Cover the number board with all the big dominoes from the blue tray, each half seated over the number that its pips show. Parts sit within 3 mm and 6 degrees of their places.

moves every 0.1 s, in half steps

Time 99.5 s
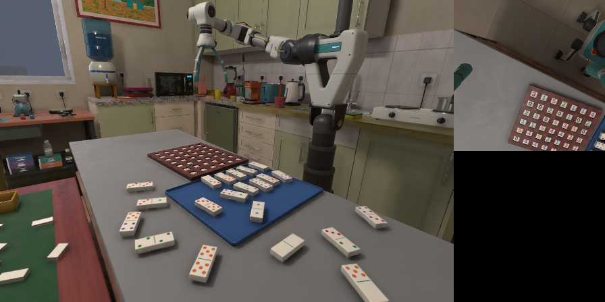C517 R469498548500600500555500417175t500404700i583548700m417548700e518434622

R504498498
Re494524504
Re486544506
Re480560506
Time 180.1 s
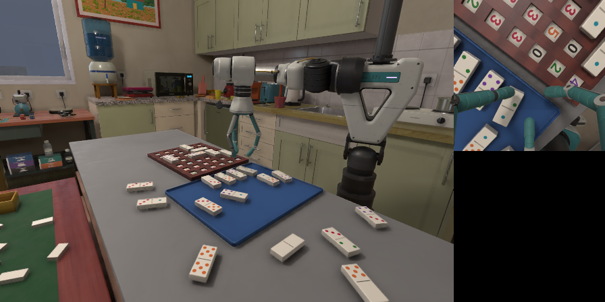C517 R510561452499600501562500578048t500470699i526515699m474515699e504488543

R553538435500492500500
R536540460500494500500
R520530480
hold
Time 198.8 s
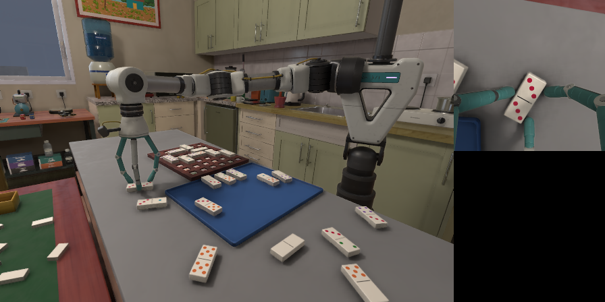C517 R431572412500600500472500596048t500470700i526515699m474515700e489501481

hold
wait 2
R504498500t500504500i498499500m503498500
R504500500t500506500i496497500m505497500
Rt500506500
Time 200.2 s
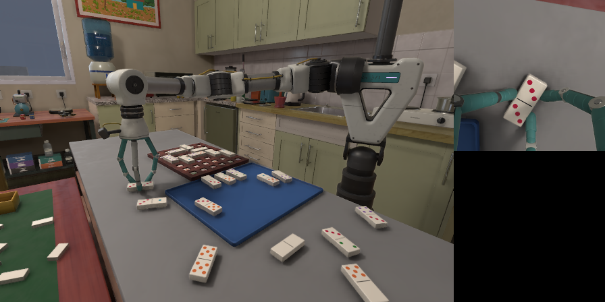C517 R431572412500600500472500596031t500475699i516513698m484513698e489501481

R506454504500498500500t500516496i490488496m507489497
R518438518500492500500t500515496i493488496m504489497
R534428538500486500500i493487496m504488497
R559434565500478500500
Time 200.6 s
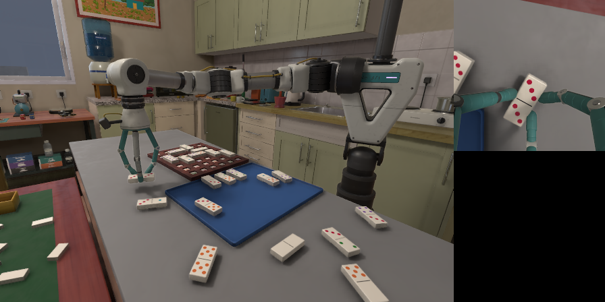C517 R432565414500600500469500595029t500474699i514512698m485512698e488499485

R579448587500474500500i489490496m510491496
R593468603500472498500
R599480609500472498500
R601490611500470498500i492490496m509490496
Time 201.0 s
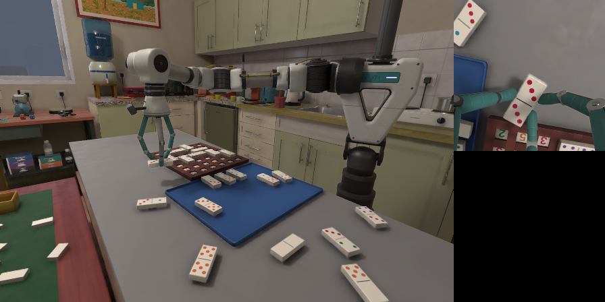C517 R445559428500600500456500590028t500474699i513512698m487512697e490497506

R601494611500470498500
R601500611500470498500
R599504609500470498500
R593512599500472498500i493489496m508490496
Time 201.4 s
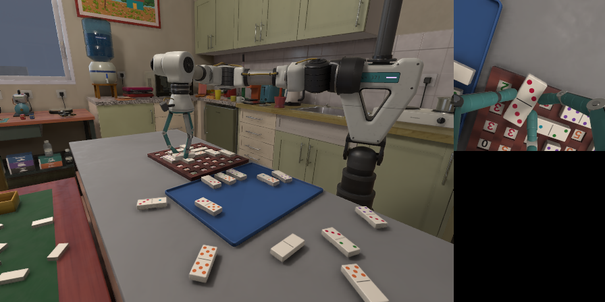C517 R460559446499600500442500581027t500474699i512512698m487512697e496493528

R581520587500476498500
R561528563500480498500
R541530544500486498500m507489497
R524524524
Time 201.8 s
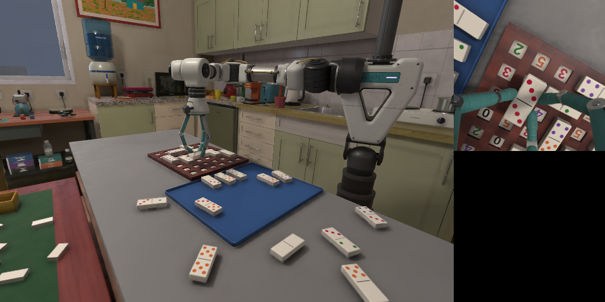C517 R469562457499600500433500574027t500474699i513512697m487512697e503488541

R512514512502496498500i494488497
hold
hold
Ri491491496m508491496
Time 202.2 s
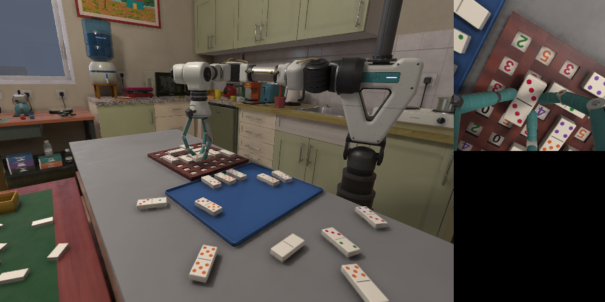C517 R471565459500600500431500573027t500474699i513512698m487512697e504488542

hold
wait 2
R502496498
hold
hold
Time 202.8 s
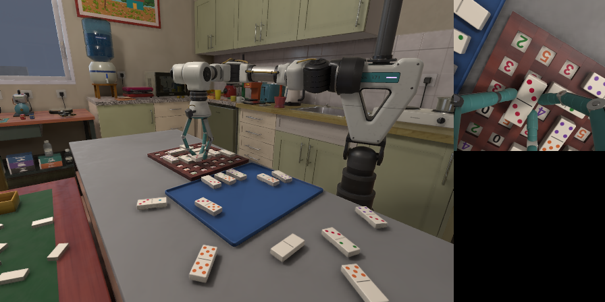C517 R471565459501600501431500573027t500474699i512512697m488512697e504488542

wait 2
R502508496
R502520492
R502526492
R502526496
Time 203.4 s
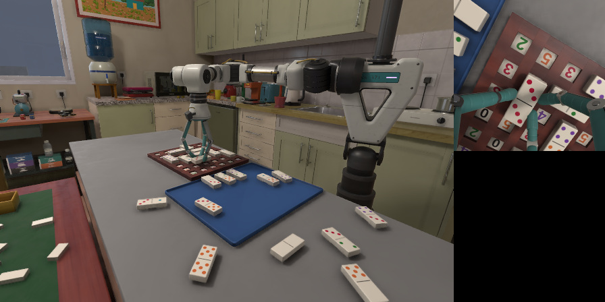C517 R471567458501600501431500573027t500474699i512512697m488512697e503488541

R502520500
R504516502
hold
hold
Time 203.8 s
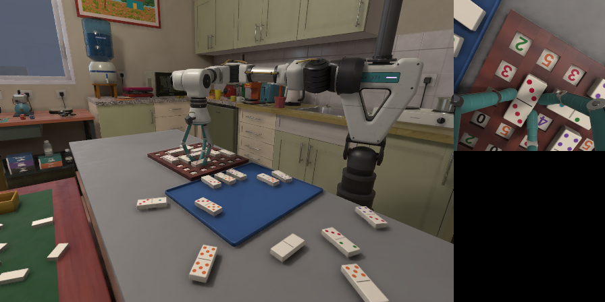C517 R471571458501600501431500573027t500475699i512512697m488512697e503489541

hold
Rt500511497i494492497m506492497
R502496500t500504499i498497499m502497499
Rt500499500i501500500m499500500
R502494500t500499500i501501500m499501500
R502490500t500498500i502501500m498501500
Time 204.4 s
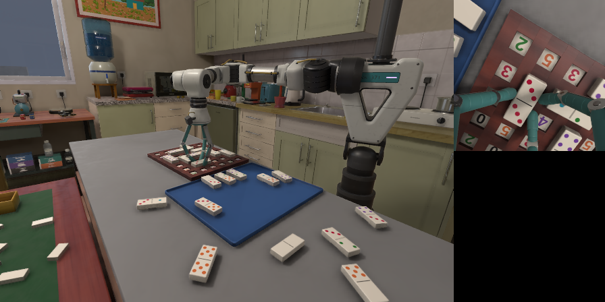C517 R471571458501600500431500573030t500473699i513513698m487513697e503489541

R504480500t500498500i502501500m498501500
R504464496500498500500t500496500i507502500m493502500
R506450488500496500500i509502501m491502501
R508444460500492500500t500499500i509501501m491501501
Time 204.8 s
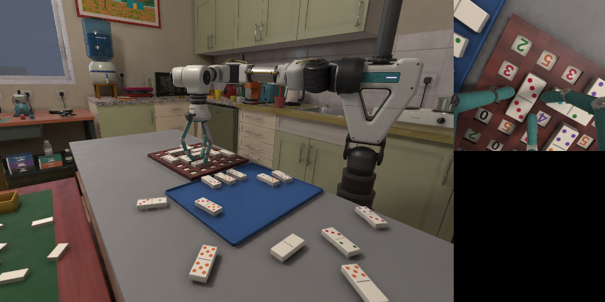C517 R471568458501600500431500572038t500469699i518515698m482515697e503488540

R511446428500488500500t500501500i506500501m494500501
R515456396500484500500m497500501
R516468374500482500500i502500501m498500501e449536395
R518480362500480500500e448532377
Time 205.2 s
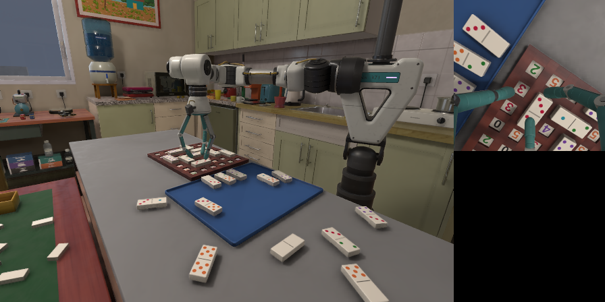C517 R473560444501600500426500567047t500470699i525515699m474516699e497493529

R520488356500480502500
R520492354500480502500
R522494354498480502500
R520496354498480502500
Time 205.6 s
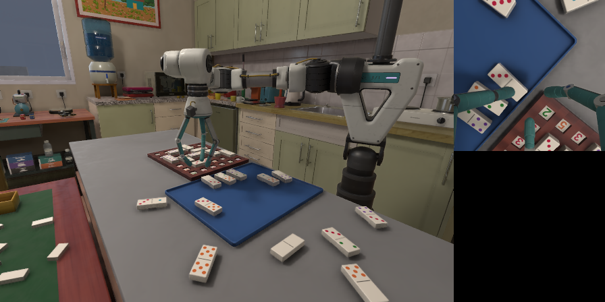C517 R475558424501600501420500560048t500470699i526516700m474516699e490497508

R522498356498480500500
R520498354500480500500
R520498354500480500500
R520498356500480502500
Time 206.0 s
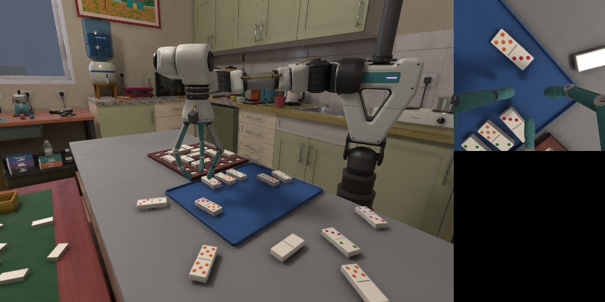C517 R478558398501600501413501549048t500470699i526516700m474516699e488500485

R522496356498480502500
R522496356498480502500
R520496356498480502500
R520498356498480502500
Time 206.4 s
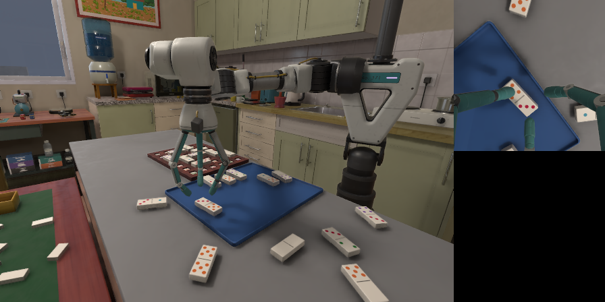C517 R481558376501600501408500540048t500470699i526516700m474516699e492499463

R520500356498480502500
R520506356498480502500
R520514360498482502500
R518526374498482502500
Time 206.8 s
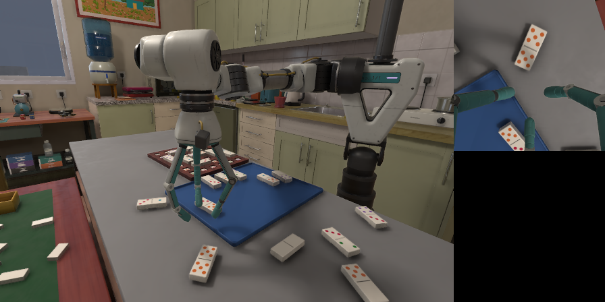C517 R484559353501600501404501529048t500470699i526516700m474516699e502497440

R517536396498484502500
R513542428498488502500
R507542458498490502500
R504530482
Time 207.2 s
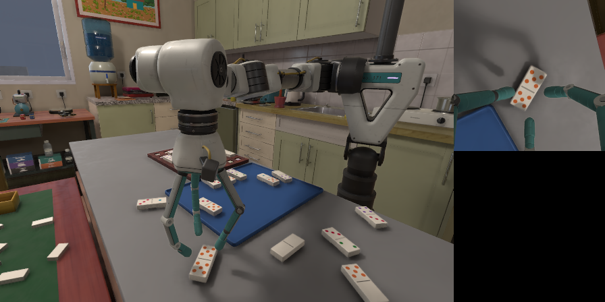C517 R486565339501600500403501523048t500470699i526515700m474516699e513496424

R502518494
hold
hold
hold
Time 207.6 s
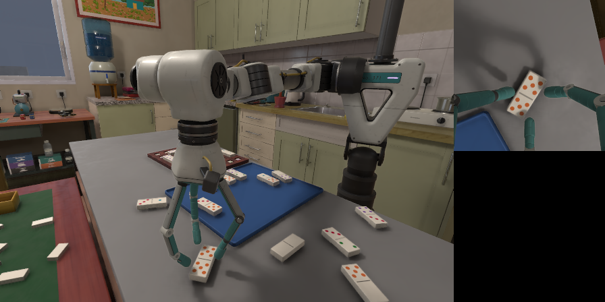C517 R486568337500600500402500521048t500470699i526515700m474516699e514497423

hold
R504496502
hold
R506496504
hold
R506496504
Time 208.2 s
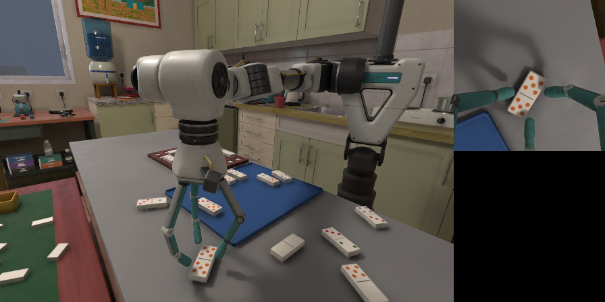C517 R486568338500600500402500521048t500470699i526515700m474516699e514497424

hold
hold
R502508502
R500518502
R500524502
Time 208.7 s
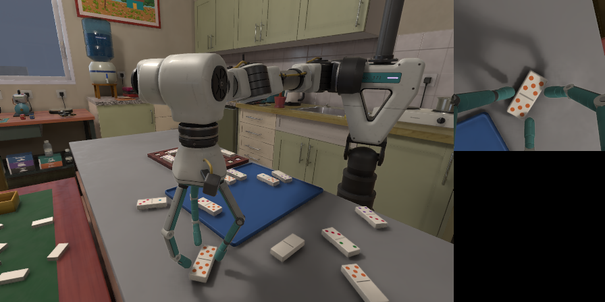C517 R486570338500600500402500521048t500470699i526515700m474516699e514498424

R502520500
R502512502
hold
hold
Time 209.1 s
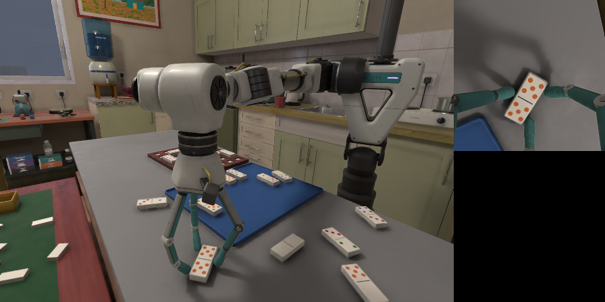C517 R486572338500600500402500521048t500470699i526515700m474516699e515499423

hold
hold
R504498502t500504500i496497500m504497500
R504500502
Rt500504500i496497500
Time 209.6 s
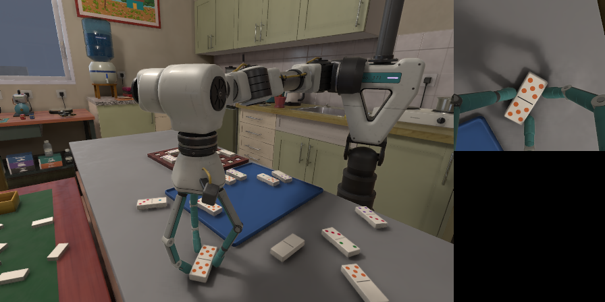C517 R486573338500600500402500521041t500472699i523514700m477514699e515499423

Rt500499500i496497500m504498500
Ri495497500m499500500
Rt500501500i499499500m501499500
Rt500508498i495497498m506496498
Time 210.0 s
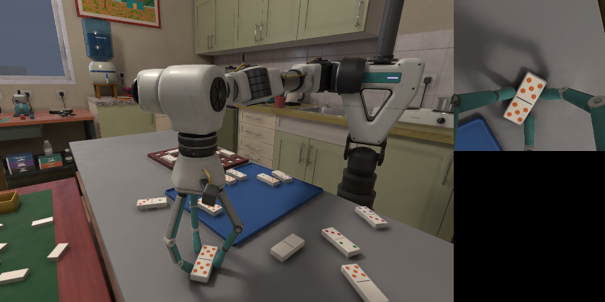C517 R486573338500600500402500521039t500471699i520512700m478513699e515500423

R504496502t500514497i490493496m514492496
R504492502t500516496i485490494m516490494
R504484502i487489495m512490496
R504468502500502500500t500516496i490489496m508489497
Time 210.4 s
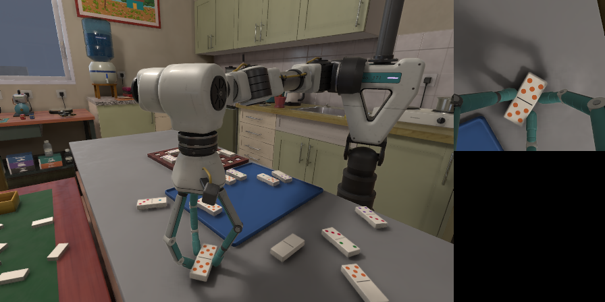C517 R486572337500600500402500521029t500474699i514512698m486512697e515499423

R502452506t500514497i493488497m505489498
R496436526500506500500i494488497m505488497
R491430554500508500500i489490496m511491496
R481436592500512500500
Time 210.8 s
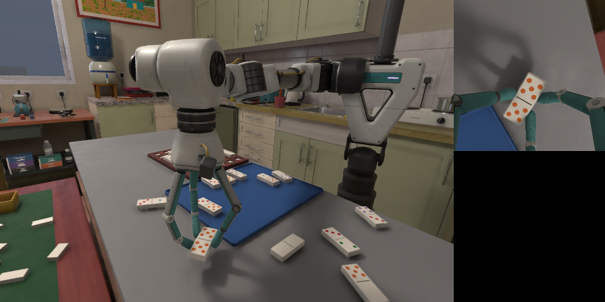C517 R485565340500600500403500523029t500473699i514511698m485511698e511496427

R473450622500516500500
R470468640500516500500
R468482648500518500500
R468490650500516500500
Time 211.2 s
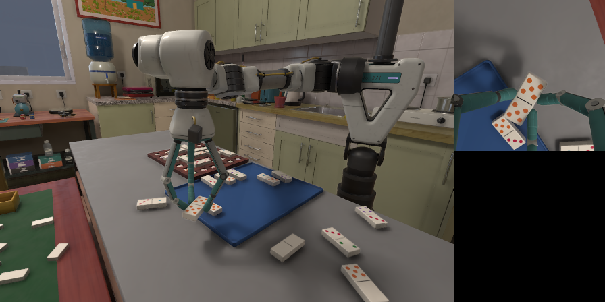C517 R479558363499600499405500532026t500473699i511511697m489511697e497497448

R468494652502518498500
R468494652502516498500
R466496650502518498500
R466496650502516500500
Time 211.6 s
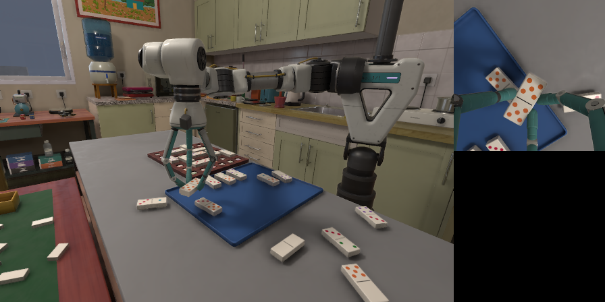C517 R473558386500600499409500541026t500473699i511511697m489511697e490499471

R466496650502518500500
R468496650502516500500
R468496650500518500500
R468498650500516500500
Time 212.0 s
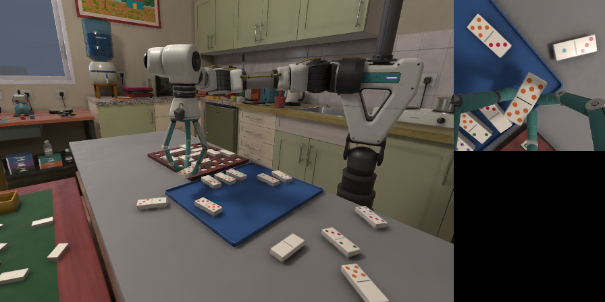C517 R468558407499600499412500548026t500473699i511511697m489511697e488498494

R466496650500518498500
R466496650502516498500
R466496648502518500500
R466496648502516500500
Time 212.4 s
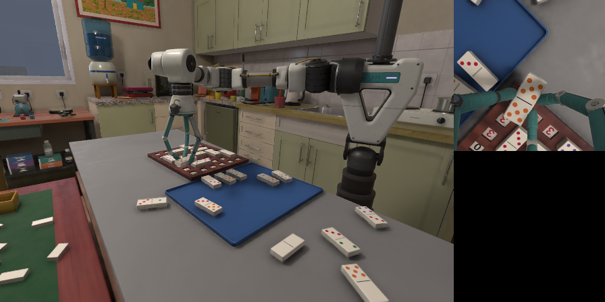C517 R462558430500600499417500556026t500473699i511511697m489511697e491496515

R466496650502518500500
R468496650500518500500
R466498650500518500500
R468500650500516500500
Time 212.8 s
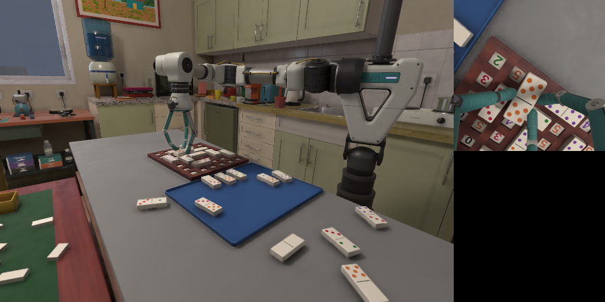C517 R455558456500600499424500565026t500473699i511511697m489511697e498491533

R468504648502516500500
R470510636502516500500
R473518618500514500500
R481526588500512500500
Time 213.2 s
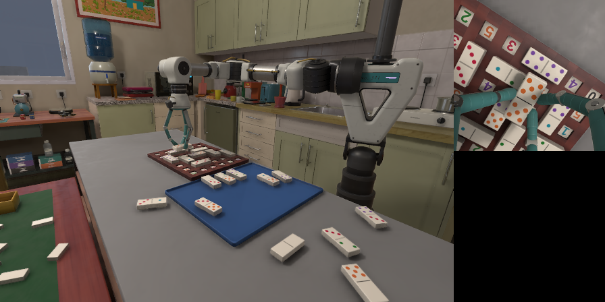C517 R450561477500600500429500571026t500473699i511511697m489511697e506486546

R489530560
R494522532
hold
R502504506
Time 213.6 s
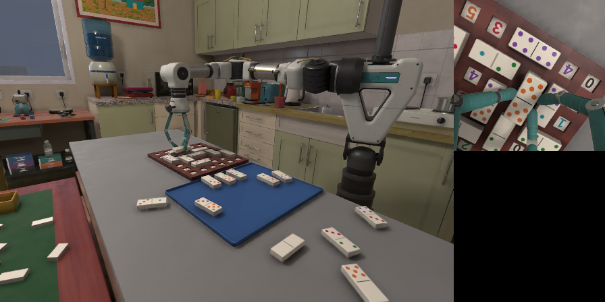C517 R448565483500600500431500572026t500473699i511511697m489511697e509484549

hold
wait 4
R502496498
hold
hold
